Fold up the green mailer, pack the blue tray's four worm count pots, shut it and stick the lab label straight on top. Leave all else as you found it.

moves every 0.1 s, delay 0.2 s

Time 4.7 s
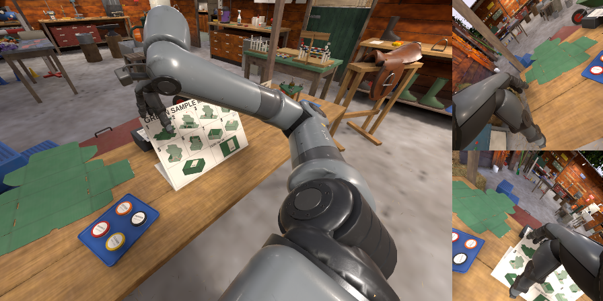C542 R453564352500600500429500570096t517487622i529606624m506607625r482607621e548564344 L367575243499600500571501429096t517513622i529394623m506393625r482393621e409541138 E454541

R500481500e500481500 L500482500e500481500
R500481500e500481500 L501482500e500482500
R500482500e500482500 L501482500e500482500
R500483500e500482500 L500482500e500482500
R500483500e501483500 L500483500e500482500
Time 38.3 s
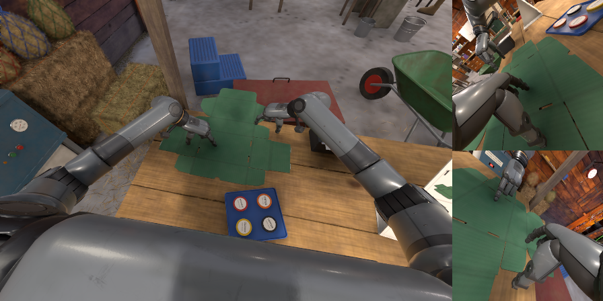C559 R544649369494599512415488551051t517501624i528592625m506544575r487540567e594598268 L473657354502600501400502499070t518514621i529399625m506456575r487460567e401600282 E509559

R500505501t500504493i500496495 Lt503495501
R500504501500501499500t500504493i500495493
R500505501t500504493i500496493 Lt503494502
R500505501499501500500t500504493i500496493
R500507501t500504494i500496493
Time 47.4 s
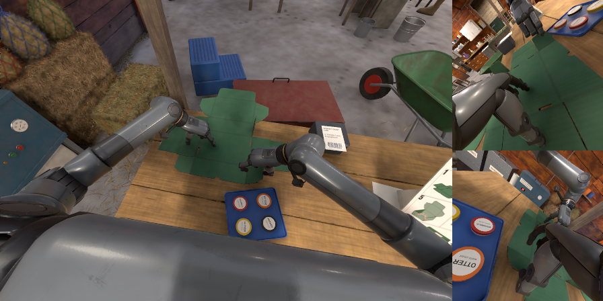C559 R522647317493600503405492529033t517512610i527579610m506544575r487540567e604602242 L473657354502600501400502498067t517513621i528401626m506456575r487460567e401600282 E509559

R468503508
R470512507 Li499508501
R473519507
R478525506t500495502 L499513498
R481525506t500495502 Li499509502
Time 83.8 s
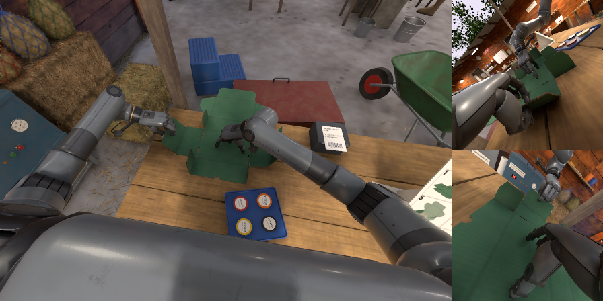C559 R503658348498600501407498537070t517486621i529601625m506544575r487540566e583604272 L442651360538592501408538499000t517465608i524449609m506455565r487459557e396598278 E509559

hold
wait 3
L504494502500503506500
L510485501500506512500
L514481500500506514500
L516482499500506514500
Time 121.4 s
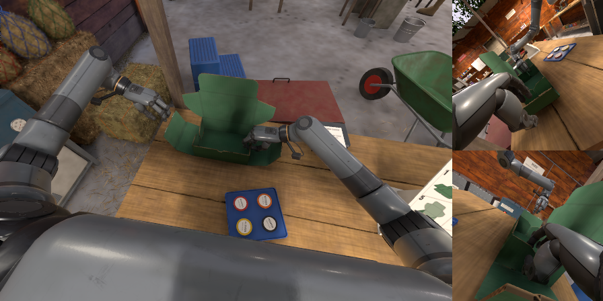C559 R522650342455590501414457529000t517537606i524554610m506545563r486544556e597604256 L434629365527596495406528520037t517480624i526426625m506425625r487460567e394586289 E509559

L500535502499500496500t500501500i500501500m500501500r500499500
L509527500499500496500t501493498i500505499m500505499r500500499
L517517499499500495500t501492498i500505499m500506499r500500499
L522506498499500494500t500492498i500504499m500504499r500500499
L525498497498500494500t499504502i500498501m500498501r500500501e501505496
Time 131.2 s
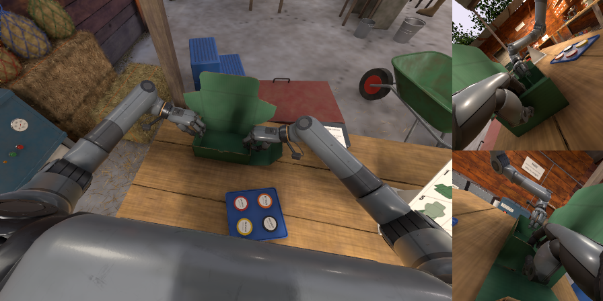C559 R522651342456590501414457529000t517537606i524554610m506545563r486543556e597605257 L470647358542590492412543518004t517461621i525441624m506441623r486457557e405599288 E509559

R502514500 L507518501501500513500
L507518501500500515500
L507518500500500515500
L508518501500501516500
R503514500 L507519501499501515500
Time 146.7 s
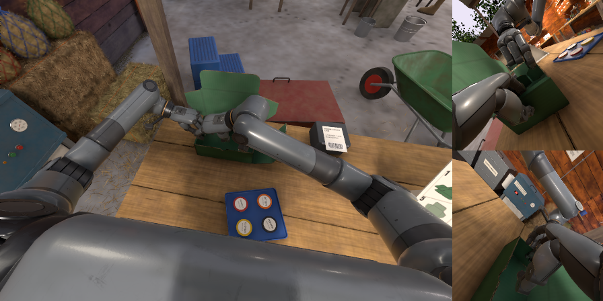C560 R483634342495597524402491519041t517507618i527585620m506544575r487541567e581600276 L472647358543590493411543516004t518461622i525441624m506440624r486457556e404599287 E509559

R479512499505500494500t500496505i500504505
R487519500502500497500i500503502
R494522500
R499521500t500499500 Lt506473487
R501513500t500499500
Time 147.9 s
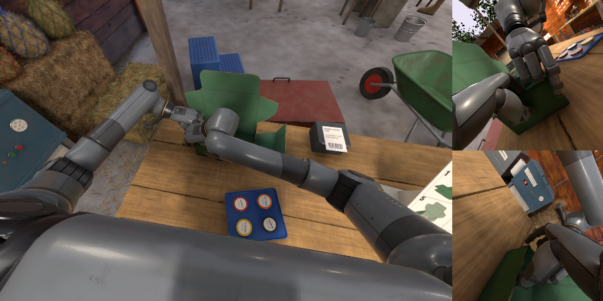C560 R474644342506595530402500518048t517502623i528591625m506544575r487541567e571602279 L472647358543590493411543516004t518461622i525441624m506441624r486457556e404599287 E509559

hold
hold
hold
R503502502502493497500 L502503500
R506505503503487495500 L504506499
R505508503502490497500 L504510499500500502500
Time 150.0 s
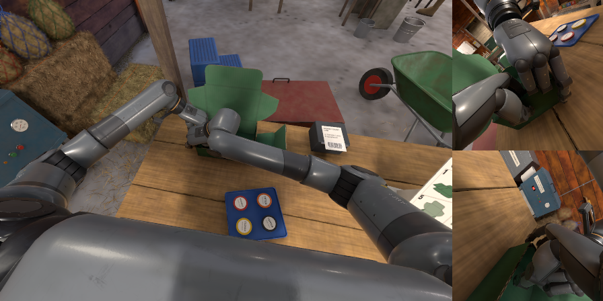C559 R475647344502593536400501505048t517502624i528591625m506543572r487541567e573601282 L473647359510600501402510518003t518462622i524442624m506442623r486457556e402594291 E509559

R503518501500500509500 L500516500499500508500
R503518501m500502508 L500516500499500509500
R503518501m500501507 L500516500499500508500
R503518501498500498500 L499516500499500505500
hold
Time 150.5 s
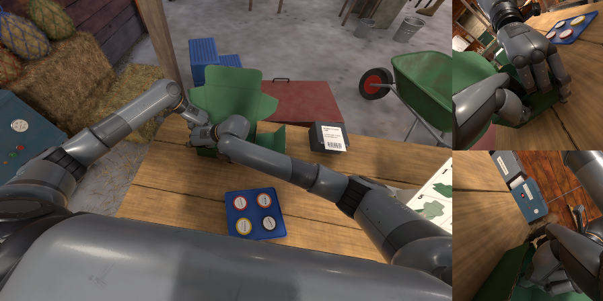C559 R474647345489592538401486504049t517502624i528591625m506545574r487541567e576603277 L473648359500600502402500518003t518462622i524443623m506443622r486457556e402593293 E509559

Rm500500506
R502518501
Rm500499506 Lt503473488i499513495m500510496
L498516501497500498500t502480492i499509497m500506497
L497516501497500494500t501484495i499507498m500504499
L497516500497500491500t501488496i500505499m500503500
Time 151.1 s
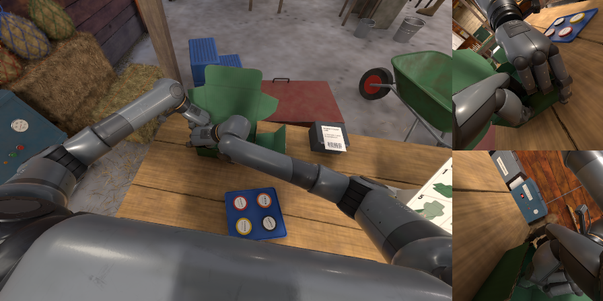C559 R475647344488592538401485504048t517502624i528591625m506544575r487541567e577603277 L473648359499600502402499518003t518463622i524443623m506443622r486457556e402593293 E509559

R503518501m500500505 L498516501496500490500t501490497i500505499m500502500
L497516501496500490500t501491498i500504499e501506495
L497516501497499491500t500492498i500503499m500501500e500505495
Rm500500504 L497516501497499494500i500502499
Lt500492498m500500501
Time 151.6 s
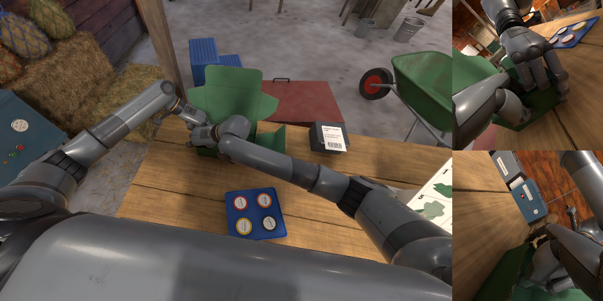C559 R475647344488592538401485504048t517502624i528591625m506543576r487541567e577603277 L474648359517599500403517519006t517466623i524444624m506443623r486456557e402595291 E509559

R503518501498501498500 Li500501500m500499500
hold
Rm500500503 Lt500492498
Lt501490497i500502499m500501499r500502500
L497516501495499497500t502480493i499507497m500506498r500502501
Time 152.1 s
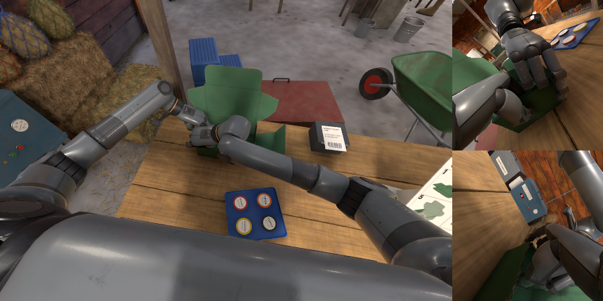C559 R475647344488592538401485505048t517502624i528591625m506543576r487541567e577604277 L474648359519598500404518519007t517466623i524444624m506442623r486456557e402595290 E509559

R503518501m500499503 L497517501495499495500t504469487i499513495m500511495
L497517501496499496500t504467485i499513494m500511495r500501500
Rm500499502 L498517501496499499500
L499517500497499506500
L500517500498499512500r500501499
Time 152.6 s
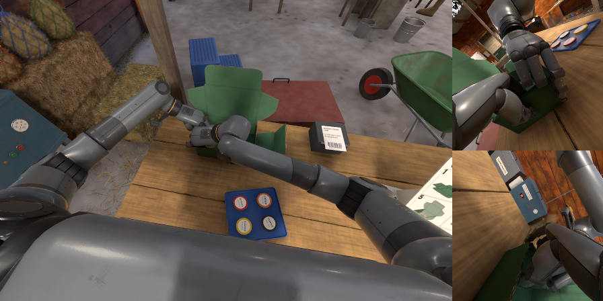C559 R475647344488592538401485505048t517502624i528591625m506543575r487541567e577604277 L474648359522598500404522519004t517465623i524444623m506444623r486455558e402596290 E509559

L500516500498499515500
L499516500498499514500r500501499
L499516500498499513500
L498515500498499511500
hold
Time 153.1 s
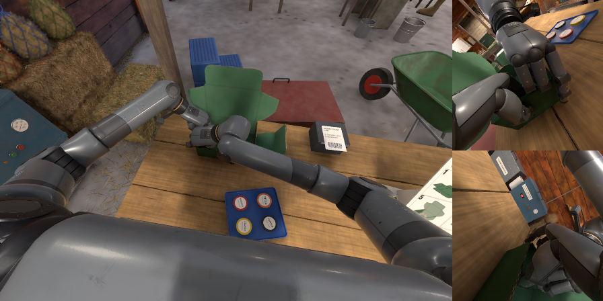C559 R474647344488592538401485505048t517502624i528591625m506543574r487541567e577604277 L474648359501600503402500518003t517464623i524444623m506444622r486457555e402592293 E509559

L497515501498500503500
hold
hold
R504509501
R504499501i500499500
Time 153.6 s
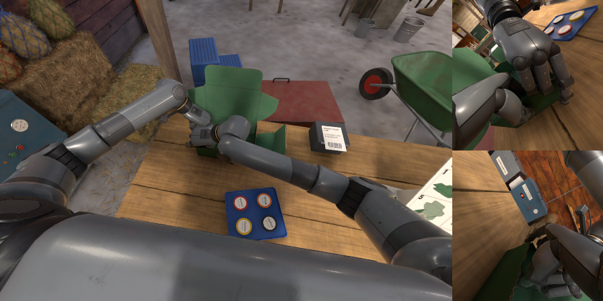C559 R474647344488592538401485505048t517502624i528591625m506543574r487541567e577604277 L474648359496600503402495518003t517464623i524444623m506444622r486457556e403592294 E509559

R503488500
R501475500t500502499i500498499m500500499 L496514500498500500500
R501463498t500505500i499496500m500501498r500500499 L496513500497500496500
R504458496t500501498i500498497r500499500 L496512501497499491500
R518464496497500500500t500503500i500498500 L496511501497499488500
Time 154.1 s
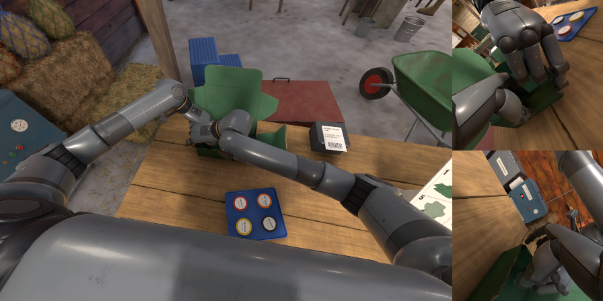C559 R476634341490592537401487505044t517505623i527587624m506543576r487541566e580601278 L474648358500600501402500518003t517464623i524445623m506445622r486457556e402592293 E509559

R534475498495501502500t500509500i499491500m500500497r500500498 L497511501496500487500
R546487501493501503500t500501496i500500497m500500499r500501500 L499510500496500487500
R551496502492501503500t500504500i500496499m500500499r500500499 L500509500496499487500
R552499502492501503500t500494498i501505497m500500501r500500501 L499508500496499487500
R552500501492501503500t500500496i500501497m500500501 L499507500496500488500
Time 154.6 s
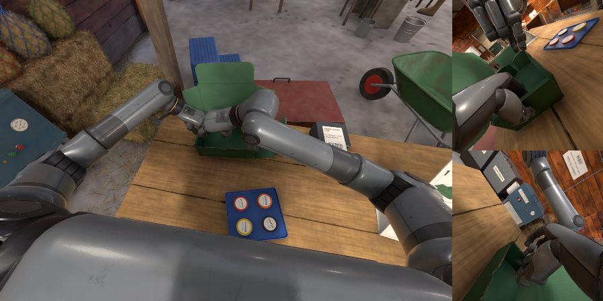C559 R494624339487595529402484508038t517509621i527583622m506544574r487541566e595593273 L473648358521598498404521518003t517464623i524444623m506445622r486456556e402595289 E509559

R551500502492501503500t501506498i500495499m500500499r500500499e527487478 L500507500497500492500
R551500503492501503500t500499497i500500497m500500501r500500501
R552501505493501502500t500501499i500499500
R552501506493501502500t500507499i499493498m500500498r500500499
R552502507493501502500t500501495i500499495m500500501r500500501
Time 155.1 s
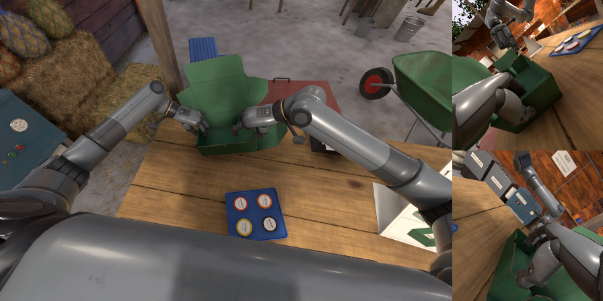C559 R525623339481597516403479512036t517510618i527582619m506544575r487540567e610586261 L473648358532595496407532517003t518464623i524443624m506445622r486457556e403597288 E509559

R550502508494501502500t500501500i500498499m500500499r500500499
R548502508494501502500t500507499i499493498m500500498r500500498
R545501507494501502500t500499495i500501496m500500501r500500501
R534502506495501502500t500501499i500500499m500500501r500500501
R521502504t501505499i500495499m500500499r500500498
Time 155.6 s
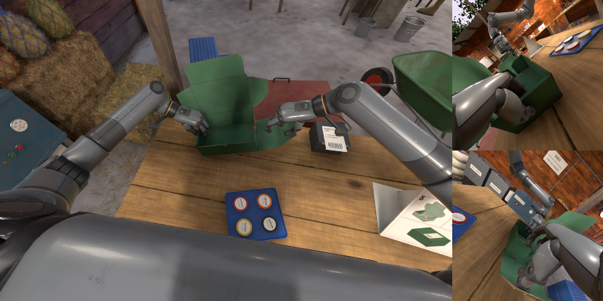C559 R550623342477597506404476517027t517516614i526576614m506544574r487540566e615581255 L473648358532595496407532517003t518464623i524443624m506445622r486456556e403597288 E509559

R509501503t501517496i499484494m500500497r500500497
Rt501517495i499483493m500500497r500500497
Rt501512495i500490493m500500497r500500497 Lt502470486i499515494
R500502501t499486497i501514499m500500503r500500503
Rt499481501i502519504m500500504
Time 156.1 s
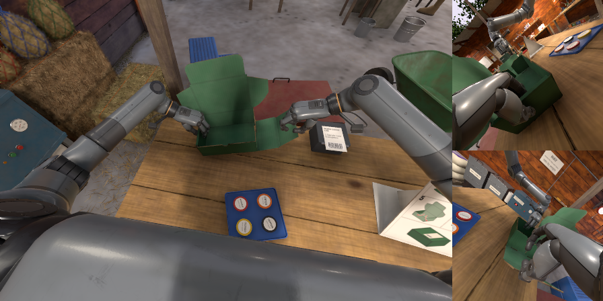C559 R554623342476597505405476517004t518532610i525561608m506544571r487540563e616581255 L473648358532595496407532517003t518464623i524443624m506445622r486456556e403597288 E509559

Rt499482501
Rt500491502i501508504m500500502
Rt500493506i501509508m500501512
Rt499486512i501517512m500510532
Rt499478511i502522510m500539546
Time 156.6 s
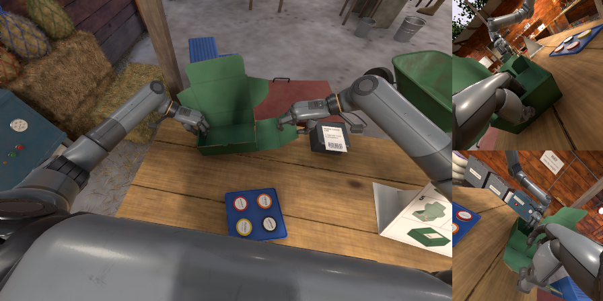C559 R554623342476597505405476517037t517511614i527585617m506543582r487540566e616581255 L474648358532595496407532517003t518464623i524443624m506445622r486456556e403597288 E509559

Rt500480506i501517504m500560537
Rm500545518
Rt501494498i500502499m500527501
Rm500512499
hold
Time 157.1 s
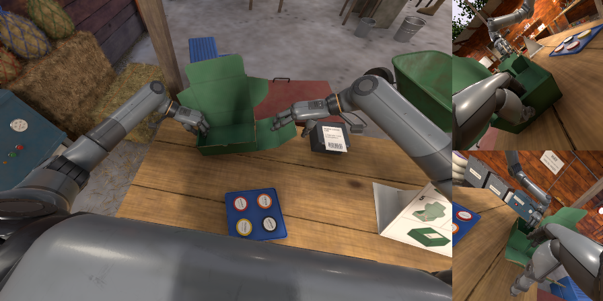C559 R554623342476597505405476517096t517489622i529605624m506599625r487540566e616581255 L473648358532595496407532517003t518464623i524443624m506445622r486456556e403597288 E509559

Rt500499500i500501500
hold
hold
hold
L501506499498500501500
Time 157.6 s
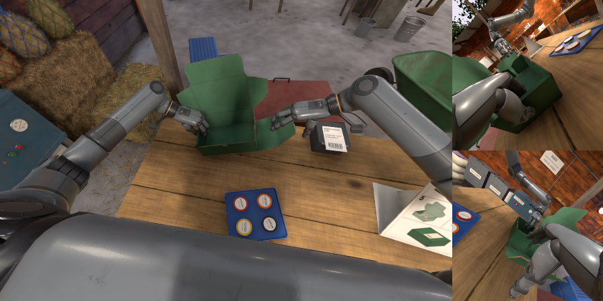C559 R554623342476597505405476517096t517486622i529606623m506607625r487540566e616581255 L473648358532595496407532517003t518464623i524443624m506445622r486457556e403597288 E509559

L501506499499500505500
L502506499500501509500
L502506499500501511500
L501506499500500511500t502471486i499517493
L499506499501500511500
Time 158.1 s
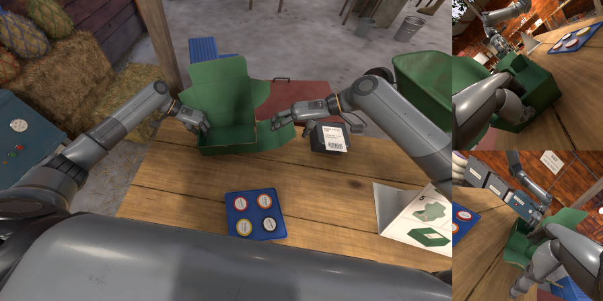C560 R554623342476597505405476517096t517487622i529606623m506607625r487540566e615581255 L474648358520598497404520517003t518463623i524442624m506444622r486457556e402595289 E509559

R498500501 L498507499501500512500
L497507499501500512500
L498507499501500511500
L497507499500500507500
hold
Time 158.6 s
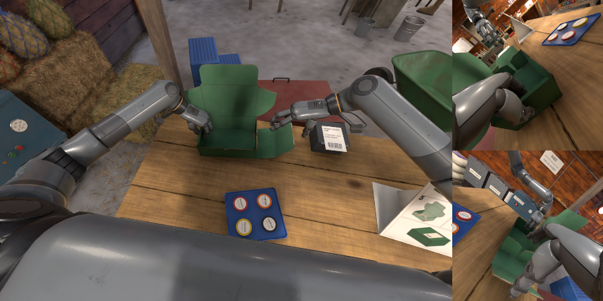C559 R554623342476597505405476517096t517487622i529606623m506607625r487540566e615581255 L474648358503600500402503517003t517463623i524443624m506444622r486457556e402593291 E509559

hold
hold
R502502501499502500500t500503501i500499500m500499500 L497507499
R506504501499503500500t500511503i500495502m500494501r500500498
R508505501500503500500t500504501i500496501m500495499r500500501
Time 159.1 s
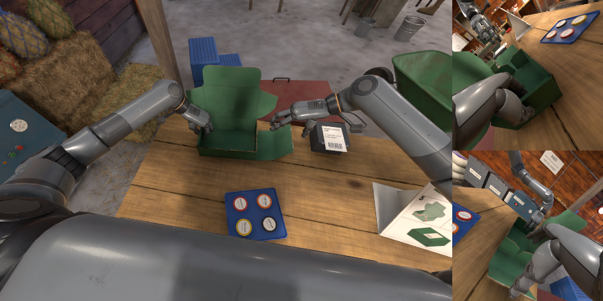C560 R554623342476597505405476519096t517487622i529606624m506607625r487540566e615581254 L474648358501600500401501517003t517463623i524443624m506444622r486457556e402593292 E509559

R507505500500504500500t500504501i499494501m500496500r500500501
R507505500500504500500t500501500m500496499 L497507500
R507504500500504500500t500508501m500498500r500500499
R507504501500504501500t500502500i500499500r500500499
R506505501500504501500t500504500i500496500m500495501r500499500
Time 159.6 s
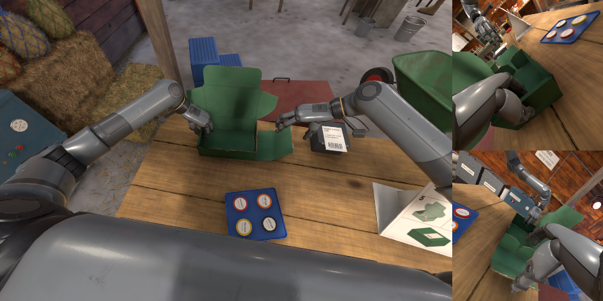C559 R559626342476597507407475526085t517497624i528598625m506599624r487540566e617581251 L474648358501600500402501517003t517463623i524443624m506444622r486457556e402593292 E509559

R506505501500503500500t499502499m500495500r500500501
R506505501500503500500i500496500m500495500
R507505501500504500500t500503500i500497500m500496500
R507505500500504500500t500505500i500496500m500495500 Lt502472487
R507505500500504500500t500505500m500495500
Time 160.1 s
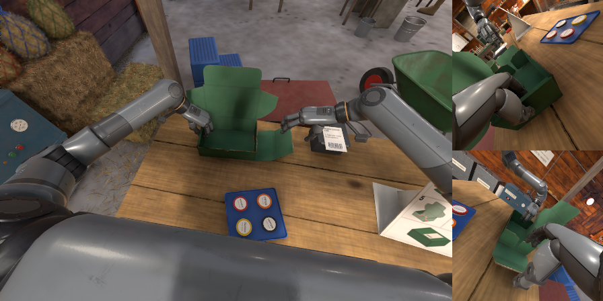C559 R562628342476597508409474531076t517500624i528593625m506594625r487540567e617581248 L474648358501600500402501517003t517463623i524443624m506444622r486457556e402593292 E509559

R506505501500504500500t500504500i500497500m500495500
R506505501500503500500t500504500i500496500m500495500
R506505501500503500500t500505500m500495500
R507505501500504501500i500496500m500495500
R507504501500504501500t500504500i500496500m500495500
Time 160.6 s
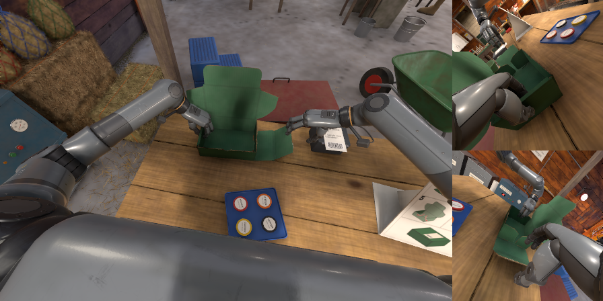C559 R566631342476597510411474537063t517507624i527588625m506586625r487540567e618581244 L474648358501600500402501517003t517463623i524443624m506444622r486457556e402593292 E509559

R506505501500504500500t500504500i500496500m500495500e503496496
R506505500500504500500t500504500i500496500m500495500
R506505500500503500500t500504500i500496500m500495500
R505506501500503500500t500504500i500496500m500495500
R504506502500504500500t500504500i500495500m500495500
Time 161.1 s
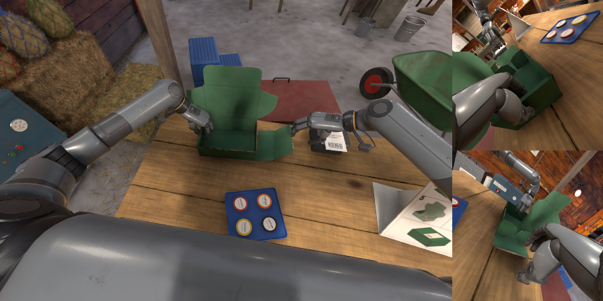C559 R570633341476596512414473544049t517514624i527581625m506578625r487540567e619580242 L474648358501600500401501517003t517463623i524443624m506444622r486457556e402592292 E509559

R504507501500504501500t500504500i500495500m500495500
R505513500t500504500i499494500
R506521500501501502500t500504500i499494500m500496500
R502528500502501504500t500504500i499494500
R497530501503501505500t500504500
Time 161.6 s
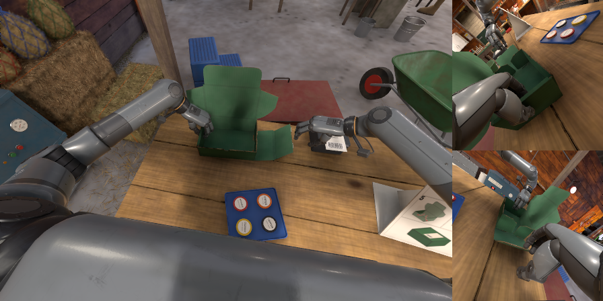C559 R573639341475596514417471548037t517519624i526574625m506572625r487540567e618583240 L474648358501600500401501517003t517463623i524443624m506444622r486457556e402592292 E509559

R487519503503499504500t500502500m500498500
R478506504502498504500t500508499i500496499m500496499r500500497
R473498505501498503500t500501500i500501500m500501500r500500499
R473496504501498503500
R474494505502496503500i500502500r500500501
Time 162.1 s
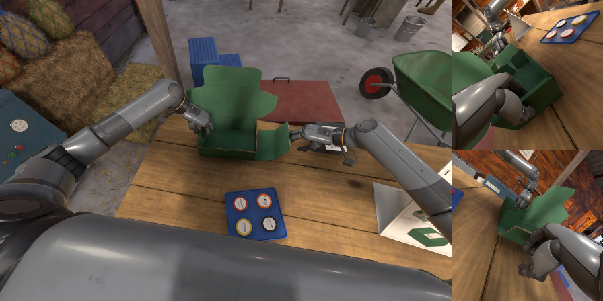C559 R564646343466592518419462545027t517525623i526569625m506569624r487540565e614591241 L474648358501600500401501517003t517463623i524443624m506444622r486457556e402592292 E509559

R475493506502494504500m500502500r500500501
R475492507502492504500e493504516 Lt503472488i499517492
R476491508501490504500
R476490509501488503500
R475491509501488502500i500503501m500499500
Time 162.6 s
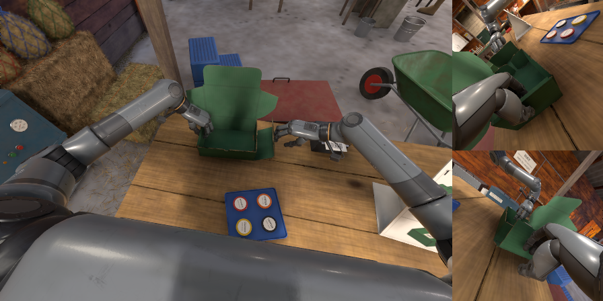C559 R552642346458589516417455533030t517523624i525568624m506571625r487540567e610594248 L474648358501600500401501517003t517464623i524444623m506444622r486457556e402593292 E509559

R474492510500488501500i500504501
R474494510499488500500i500505501 L497507499500501501500
R474497510500489498500
R474499508500491497500 L497507500499500501500
R476501506499496496500
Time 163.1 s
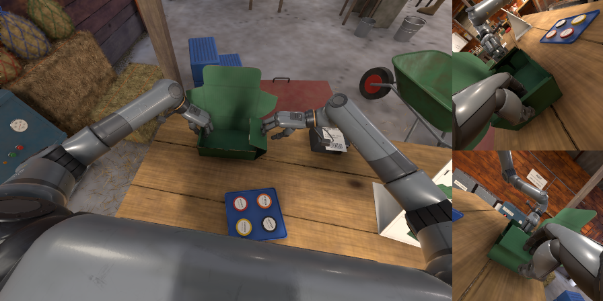C560 R537638350455589506412454512031t517523624i526572625m506569624r487540567e603595262 L474648358501600501402501518003t517464623i524444623m506444622r486457556e402592292 E509559

R479503504499499495500i500499500m500502501
R483506503499500493500i500498500
R486508502499500491500
R490510502499500487500e500490511
R493510502499500483500
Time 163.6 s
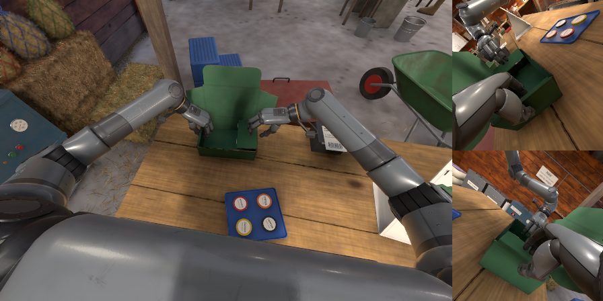C559 R528640351464593503407464510031t517523624i526571625m506571624r487540567e599594269 L474648358501600501401501517003t517464623i524444623m506444622r486457556e402592292 E509559

R496512501498500483500
R496514501498500486500t500503500i500499500
R499512501500500496500t500507499i500496499m500497499
R502507501501500506500m500496499r500500499
R504505500501501512500t500506499i500495499m500496499r500500498
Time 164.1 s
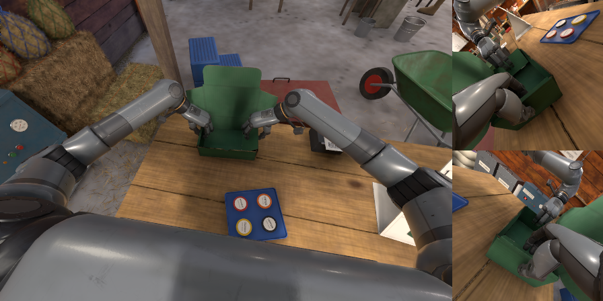C560 R527646351485599501402485511028t517525623i526569625m506570624r487540567e598590274 L474648358501600501402501517003t517464623i524443623m506444622r486457556e402592292 E509559

R504503501501501514500t501506499m500497499r500500497
R505503501501500514500t501507498i500495499m500497499
R504503501501500514500t501506499
R504502500501500512500m500496499r500501499
R504502500501500509500
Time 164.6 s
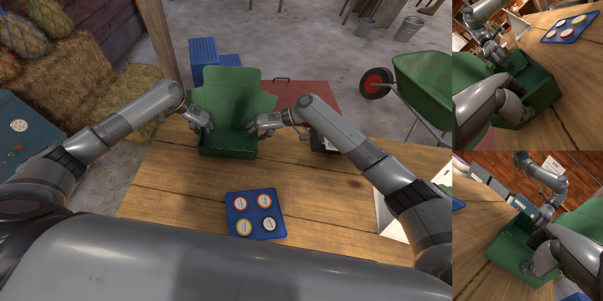C559 R528646352464593504407464510023t517528623i525568624m506569624r487540563e597595269 L474648358501600501401501517003t517464623i524444623m506444622r486457556e402592292 E509559

Ri500494499m500496499
Rt501504499i499493499m500495499r500500499
Rt501505499m500494499
Rt501507498i499492498m500494498
Rt501508498i499492498m500494498
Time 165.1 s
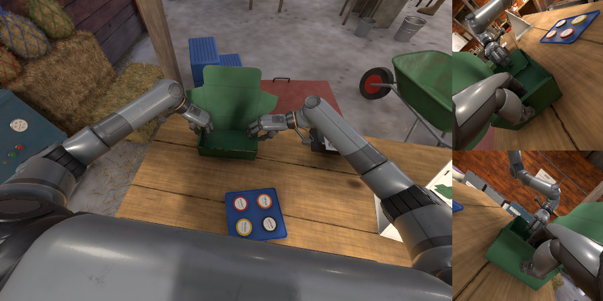C560 R529646351457590505410457510020t517531622i525567625m506567624r487541562e597597267 L474648358501600501402501517003t517464623i524443623m506444622r486457556e402592292 E509559

Rt501509498i499492498m500494498r500500499
R501502501t501509498i499491498m500493498
R501507501t501511498
R502513501t501511497i499490497m500492497r500500499
R502516501499500497500t501513497i499489497m500492497 L498507500
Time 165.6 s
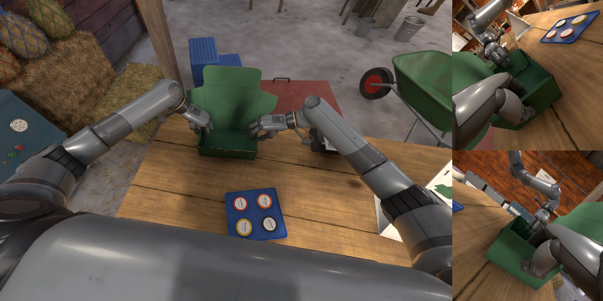C559 R529647352457590505411456509017t517532622i525565625m506566624r487542561e596597268 L474648358501600501401501517003t517464623i524443623m506444622r486457556e402593292 E509559

R501518501498500494500t502514495i499490497 L498507500
R500518501497501490500t502515495m500491497r500499499 L497507500
R499518501496501487500
R499518501495500486500t501516495i499489497m500491497
R499517501495501486500e500491511
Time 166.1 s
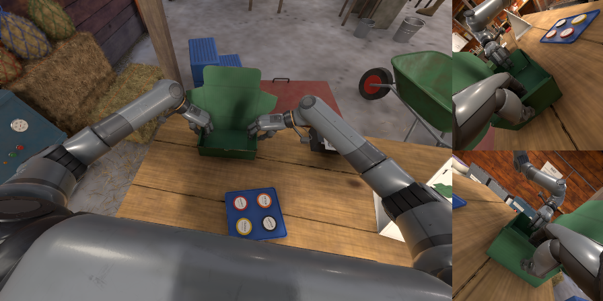C559 R529647353471596506405471509012t518535622i525563624m506563624r486543559e597595270 L474648359501600501401501517003t517464623i524444623m506444622r486457556e402593293 E509559

R498517500495501486500t502518494i499490497m500492497r500499501
R498517501495501487500t502518493i499491497m500492497r500499501
R499516501496500492500t502520493i499491497m500492497
Rt502520492i499492497r500500501
Rt502520492i499492497m500494497
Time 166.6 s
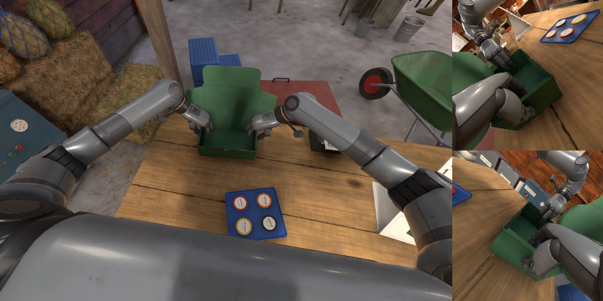C559 R529648353492600504401491510004t518537621i524557623m506558622r486543557e598589275 L474648359501600501401501517003t517464623i524444623m506444622r486457556e402593293 E509559

Rt502521491 Lt504472487m500510495
Rt502522491i499491497m500493497 L497506500
Rt502523490r500499501 L497502500
Ri499490496m500492496 L497498500t503478491i499513494m500508496e496495501
R500515500t503525489r500499500 L498498502t501492498i500505499m500503499
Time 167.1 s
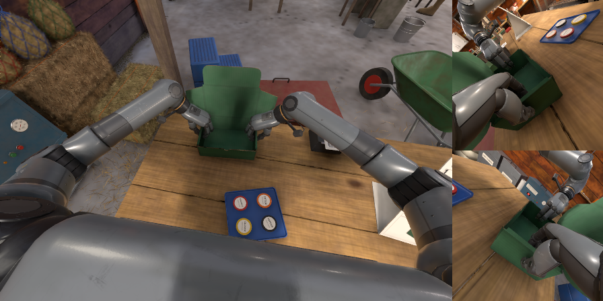C559 R529648352492600504401492509003t518537621i524557623m506557622r486544557e598589275 L474648358501600501401500517003t517464623i524443623m506444622r486457556e402592293 E509559

Lt499501500i500500499m500499500
L499501502t499501500i500499500m500499500
Lt499502500i500499500m500498500
Lt500502500i500499500m500498500
L499502503t500507500i500495500m500494500r500501502
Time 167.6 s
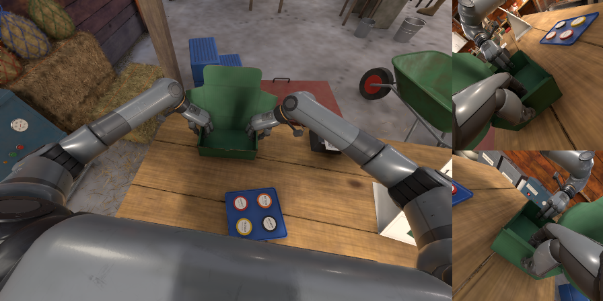C559 R529648352492600504401492509003t518537621i524557623m506557622r486543556e598589275 L474647358500600500402500517009t517466624i525440624m506441623r486457556e401591293 E509559

Lt500509500i501490500m500490501r500501505
Li501489500r500501505
Li500495500m500496501r500501505
Lm500499501r500501505
Lr500501505
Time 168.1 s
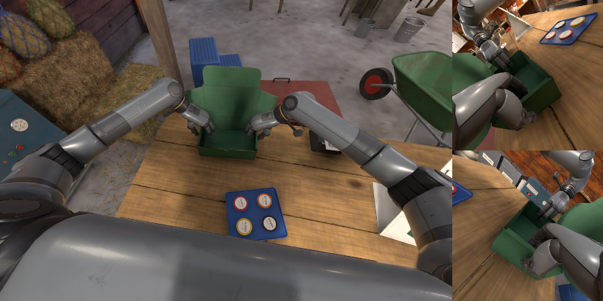C559 R529648352492600504401492509003t518537621i524557623m506557622r486543556e598589275 L474647358500600500402500517027t517475624i526430624m506432624r487459562e402591293 E509559

L500500503t500501500i500500501m500498501
L500489501
L501476500t500503500i500498500m500497500
L503465497i500498500
L508460493501501500500
